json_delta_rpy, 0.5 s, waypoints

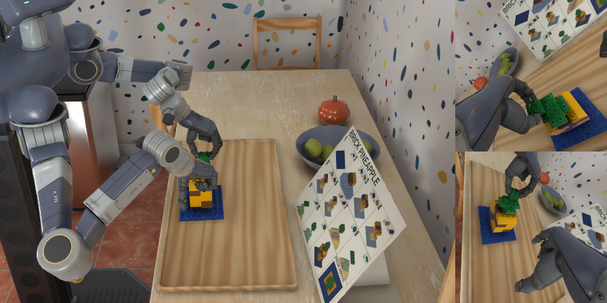R 424 -177 905, 0 0 -100, 64 77 0, 58, tips 15 -3 125, 15 97 125, 6 44 74, -10 40 66, -22 39 60. L 437 27 901, 0 1 -100, -100 -5 0, 25, tips 15 -27 124, 23 -68 126, 6 -68 125, -10 -40 58, -21 -40 52. Base. Camera 512 -1270 1734, 0 84 -54, 100 -1 -2

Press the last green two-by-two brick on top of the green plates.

{"right": {"position": {"x": 0.0, "y": -0.1, "z": 0.1}, "thumb": {"thumb_x": -0.2, "thumb_y": 0.0, "thumb_z": 0.0}, "index": {"index_x": 0.2, "index_y": -0.3, "index_z": -0.5}, "middle": {"middle_x": 0.0, "middle_y": -0.5, "middle_z": -0.1}, "ring": {"ring_x": 0.0, "ring_y": -0.1, "ring_z": 0.0}, "little": {"little_x": 0.2, "little_y": 0.0, "little_z": 0.1}}, "left": {"position": {"x": 0.4, "y": 0.1, "z": 5.8}, "rotation": {"roll": -0.4, "pitch": 0.3, "yaw": -0.1}, "grip": 0.11, "thumb": {"thumb_x": 4.9, "thumb_y": -37.4, "thumb_z": -17.4}, "index": {"index_x": -2.2, "index_y": 22.4, "index_z": -8.0}, "middle": {"middle_x": -0.7, "middle_y": 18.3, "middle_z": -7.8}, "ring": {"ring_x": 0.0, "ring_y": -1.3, "ring_z": -1.6}, "little": {"little_x": -0.1, "little_y": -1.3, "little_z": -1.5}}}
